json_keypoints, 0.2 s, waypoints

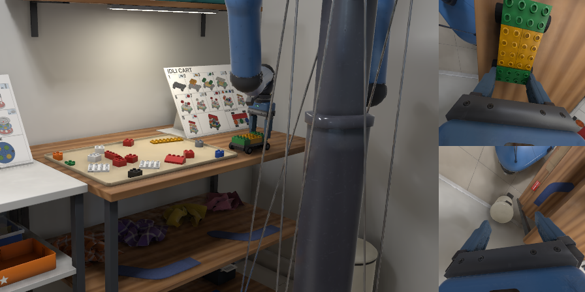R 325 -303 115, 0 0 -100, 34 94 0, 94. L 453 -45 55, 0 0 -100, 92 40 0, 62. Base. Camera -1282 786 487, 90 -35 -25, -35 -94 4
{"right": {"points": [325.4, -303.6, 234.8, 306.1, -357.1, 114.8, 344.5, -249.8, 114.9]}, "left": {"points": [452.9, -45.4, 174.9, 490.7, -28.4, 55.1, 415.3, -61.5, 54.8]}, "base": [0.0, 0.0, 0.000]}

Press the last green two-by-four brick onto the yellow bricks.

{"right": {"points": [325.2, -302.8, 235.2, 306.8, -357.2, 115.4, 343.6, -249.3, 115.0]}, "left": {"points": [452.7, -45.8, 171.6, 486.0, -30.3, 51.7, 419.7, -60.1, 51.5]}, "base": [0.0, -0.2, 0.000]}
